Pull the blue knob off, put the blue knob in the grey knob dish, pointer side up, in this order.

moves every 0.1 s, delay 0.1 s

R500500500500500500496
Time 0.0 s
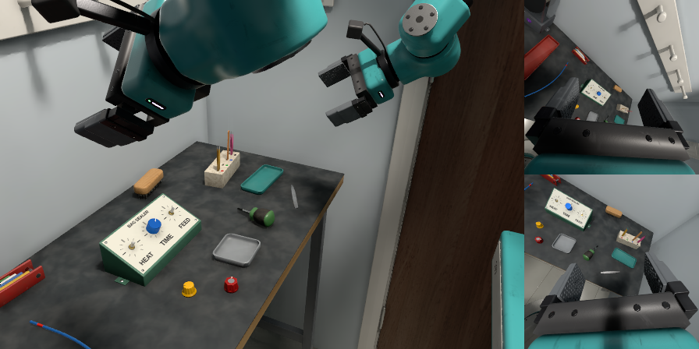C529 R532568446418554519492457590094 L463534355425547546509438578094

R494502497
R485505492499499499491
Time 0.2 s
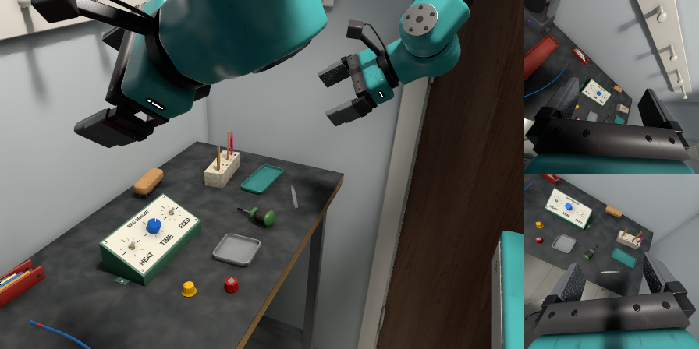C529 R532568446418554519492457590090 L463534355425547546509438578094

R475510486498498498500
R465514481497498498492
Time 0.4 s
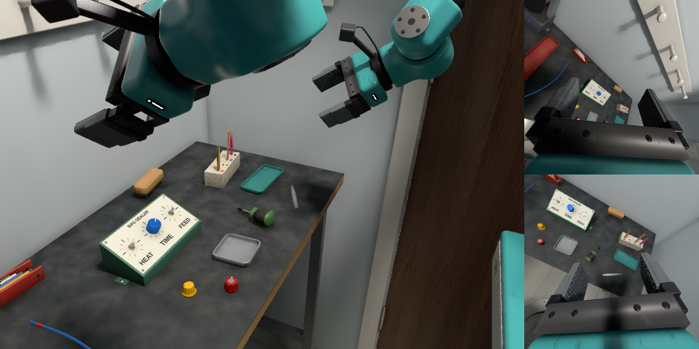C529 R527569444418555517491458590083 L463534355425547546509438578094

R459516478496498498500
R458516477496498498492
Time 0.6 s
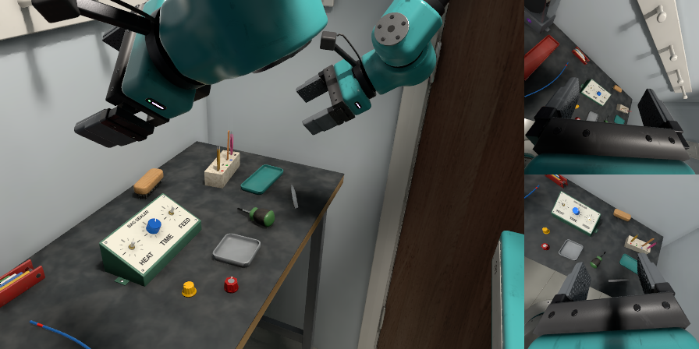C529 R516574438419557514488461591075 L463534355424547546509438578094

R458516478497498498500
R458517479497499499492
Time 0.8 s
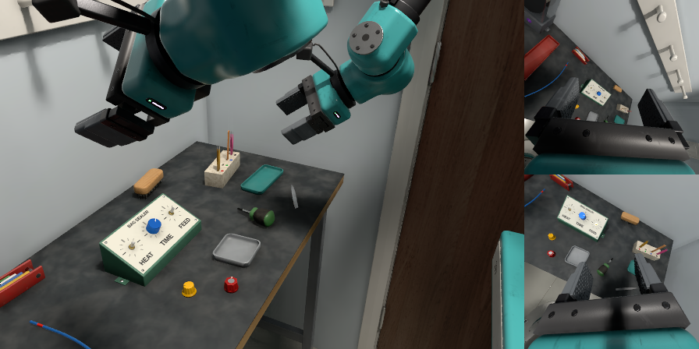C529 R507577433420559511486463592067 L463534355424547546509438578094

R458518479497500499500
R458518479497500499492
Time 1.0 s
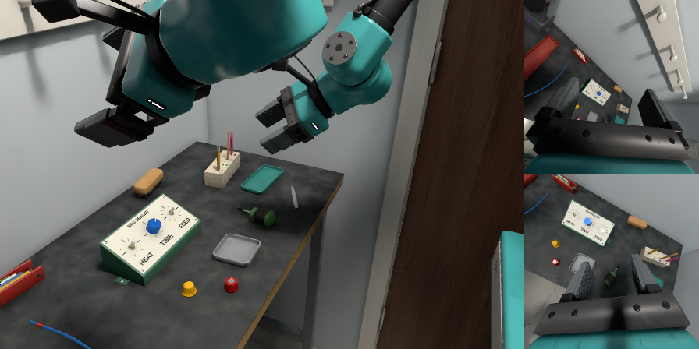C529 R500580430420559510486465593059 L463534355424547546509438578094

R459518481497501500500
R458520482496502500495
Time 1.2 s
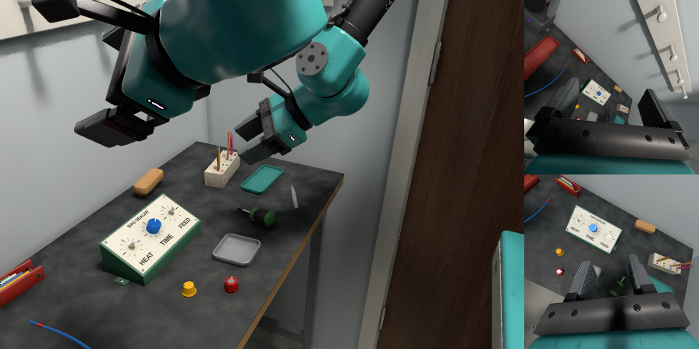C529 R491584425421560509486467594051 L463534355424547546509438578094

R459521482496502500500
R458523483496502501500
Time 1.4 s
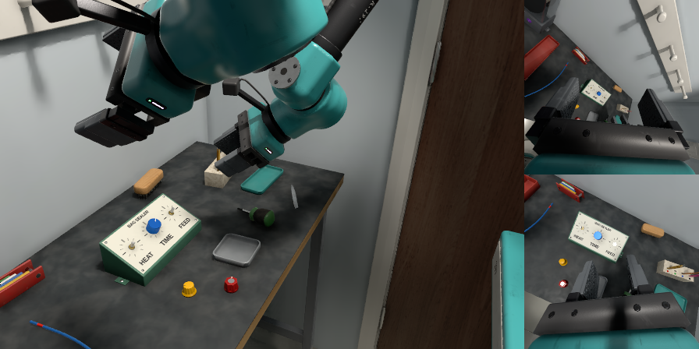C529 R479590420421561509488471595046 L463534355424547546509438578094

R460523486496502501500
R460526487497503500500
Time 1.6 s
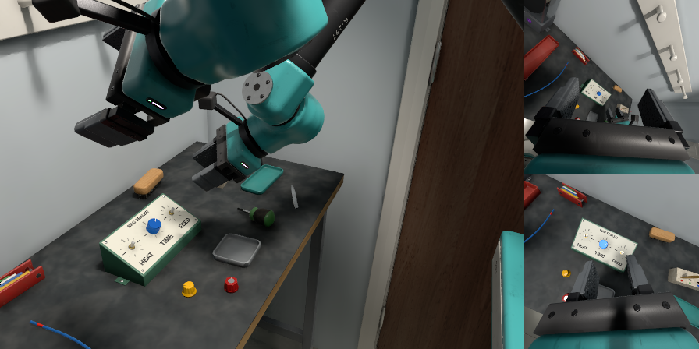C529 R472594417421560508490473596046 L463534355424547546509438578094

R464527490497504500500
R469527495496504501500
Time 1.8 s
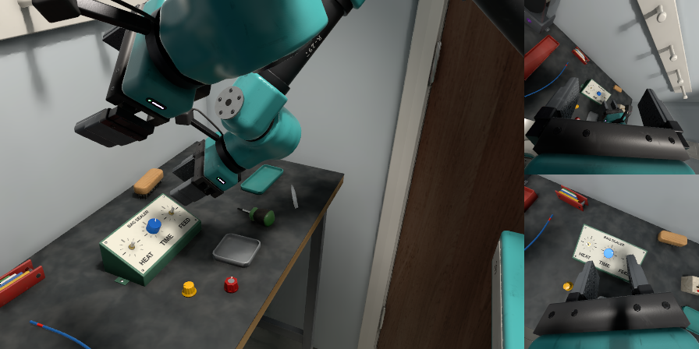C529 R464600414421561509492475597046 L463534355424547546509438578094

R477522499497503501500
R486515500498502500500
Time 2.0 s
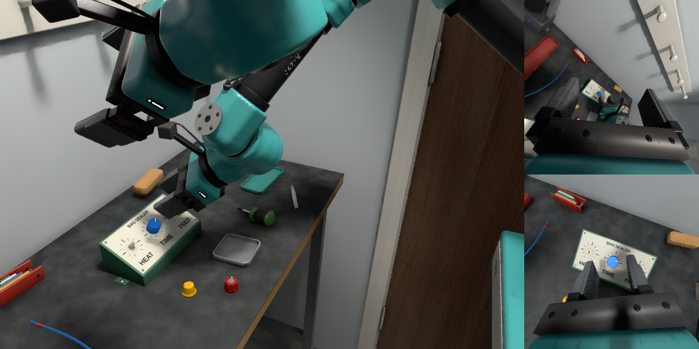C529 R457606413421561509495478597046 L463534355425547546509438578094

R494508501
R498504501
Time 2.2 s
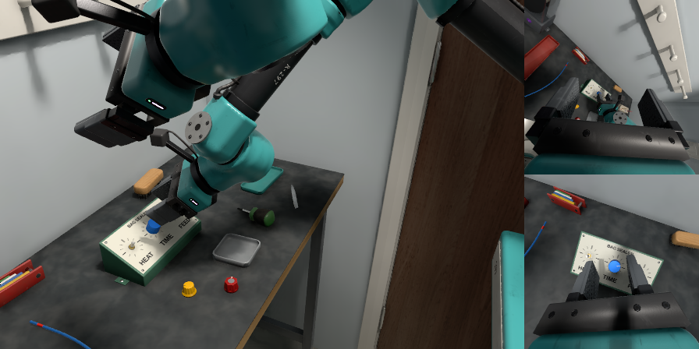C529 R455609413421561510496480598046 L463534355425547546509438578094

R499501501
hold
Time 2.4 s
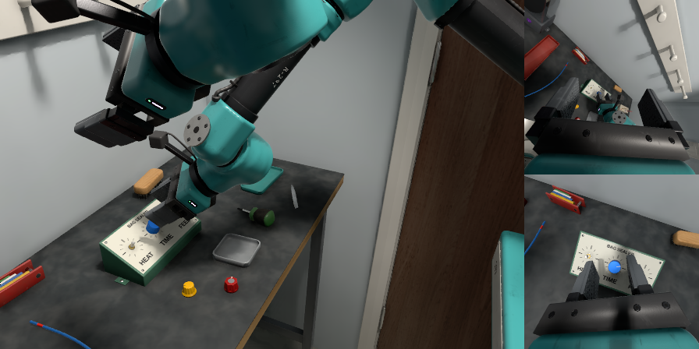C529 R454609413421561510496479598046 L463534355425547546509438578094

hold
R499501500
R496506502
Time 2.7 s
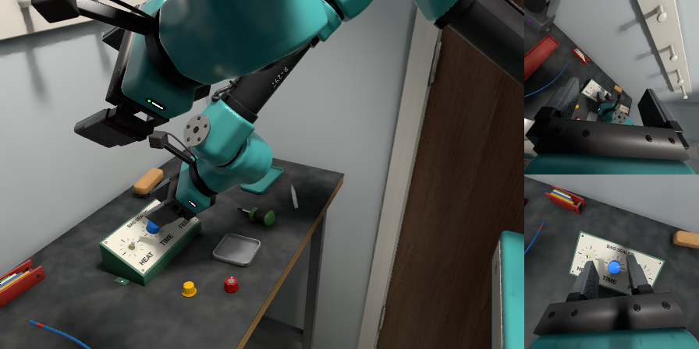C529 R454610413421561510496479598046 L463534355425547546509438578094

R492512503
R490515503
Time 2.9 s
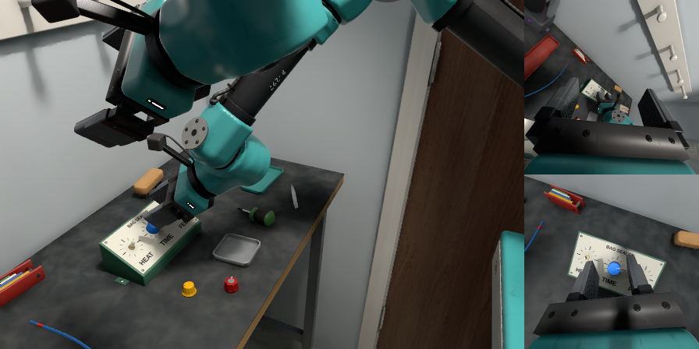C529 R453612414421561510496479598046 L463534355425547546509438578094

R491517503
R494512503
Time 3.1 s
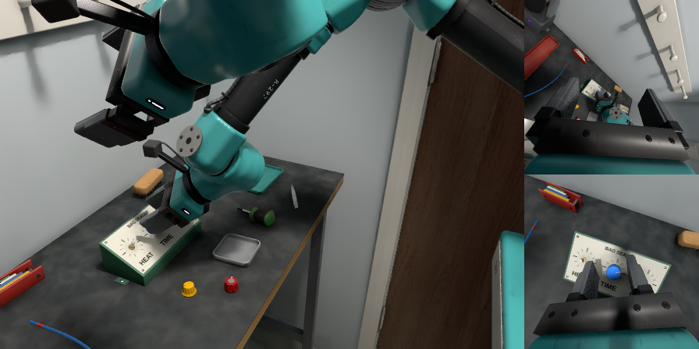C529 R450616415421561510496480598046 L463534355425547546509438578094

R496508502
hold
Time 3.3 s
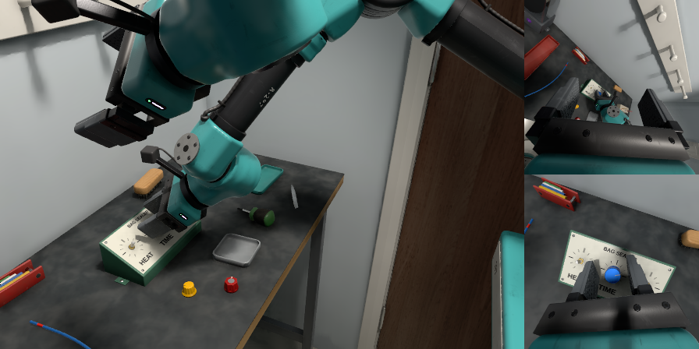C529 R450617415421561510496479598046 L463534355425547546509438578094

hold
hold
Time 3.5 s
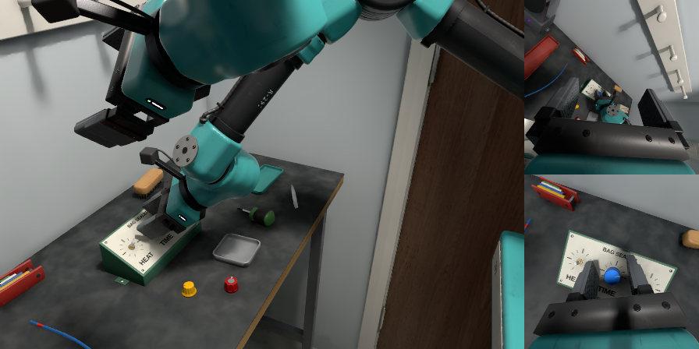C529 R449618415421561510496479598046 L463534355425547546509438578094

R500501500500500500460
R500500500500500500460
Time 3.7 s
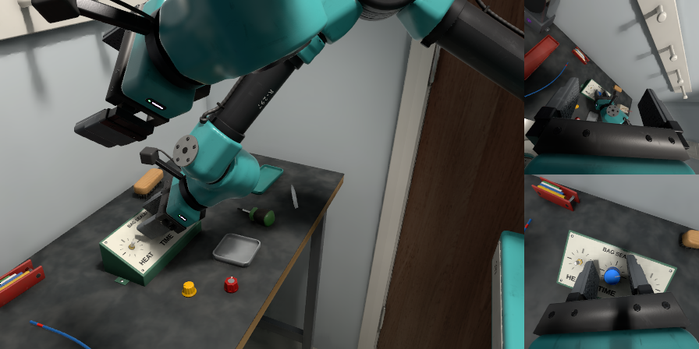C529 R449618415421561510496479598045 L463534355425547546509438578094

R500500500500500500460
hold
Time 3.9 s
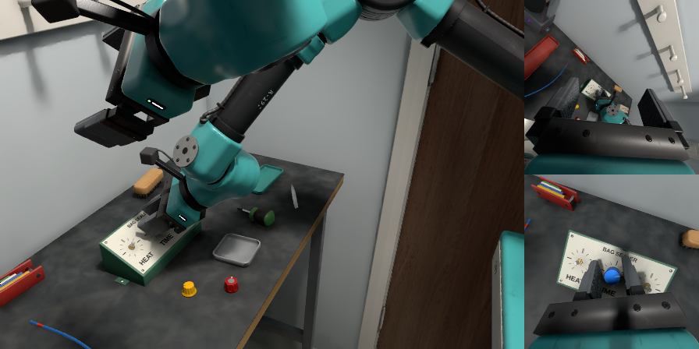C529 R449618415421561510496480598025 L463534355425547546509438578094

hold
hold
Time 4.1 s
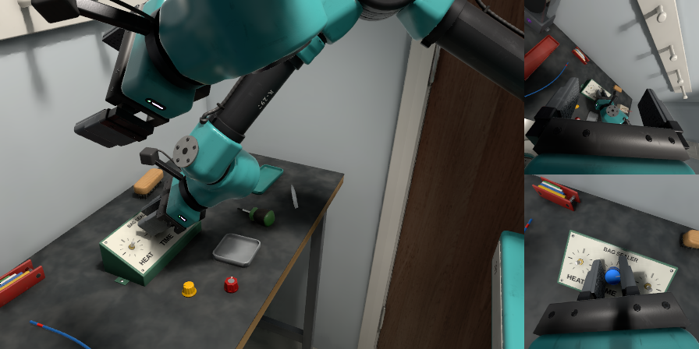C529 R449618415421561509496480598024 L463534355425547546509438578094

R500500501
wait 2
R501498500
R501496500
R503493500
R504490499
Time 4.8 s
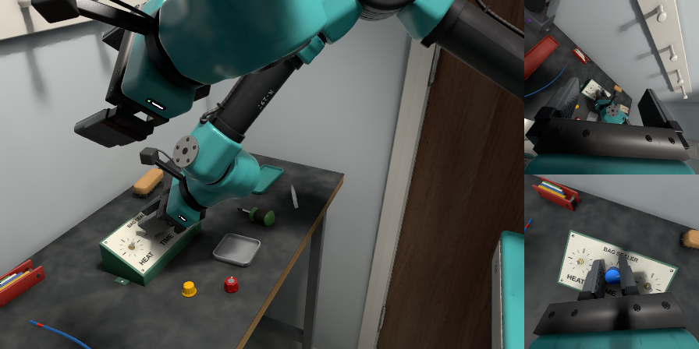C529 R449618415421561510496480598024 L463534355425547546509438578094

R505488498
R506487498
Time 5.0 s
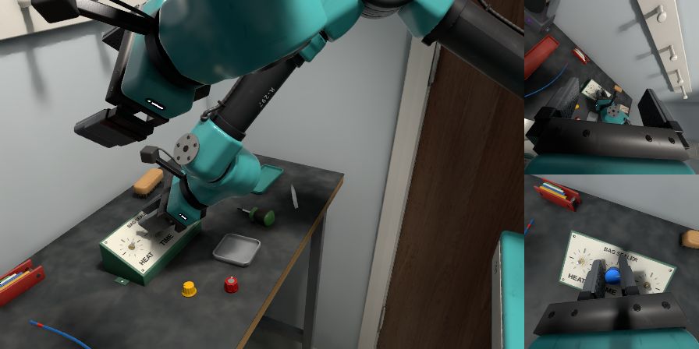C529 R450616415421561510496480598024 L463534355425547546509438578094

R505488498
R505488497
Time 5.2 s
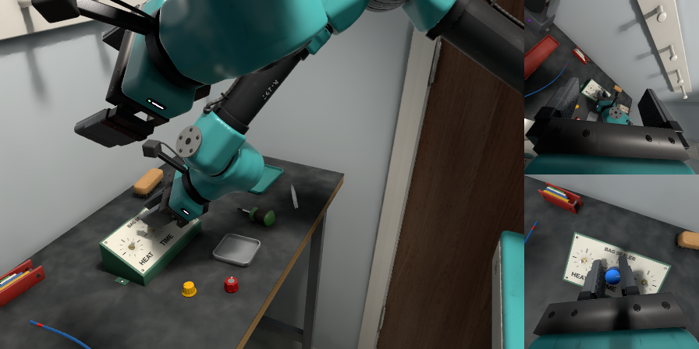C529 R451614415421561510496479598024 L463534355425547546509438578094

R503493498
hold
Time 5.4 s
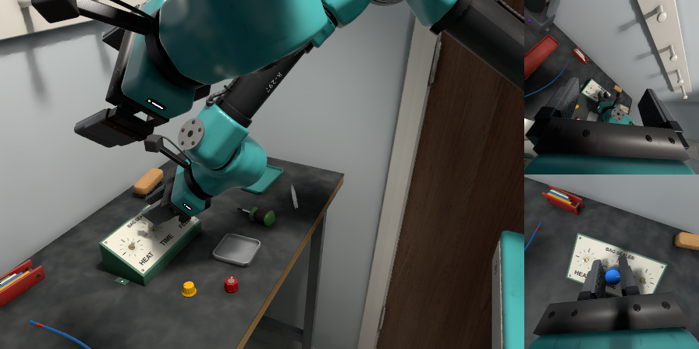C529 R453610414421561510496479598024 L463534355425547546509438578094

hold
hold
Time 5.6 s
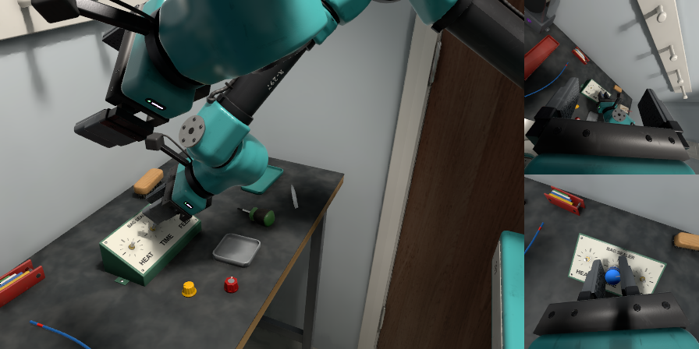C529 R453610414421561510496479598024 L463534355425547546509438578094

R510496500498502498500
R523494500497504495500
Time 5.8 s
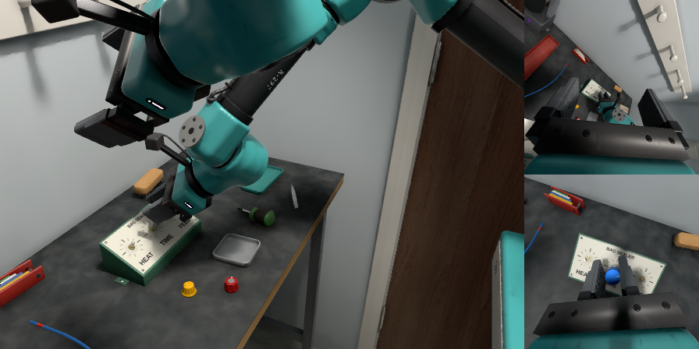C529 R454610414422562510497481598024 L463534355425547546509438578094

R537495500495506492500
R547501501493508489500
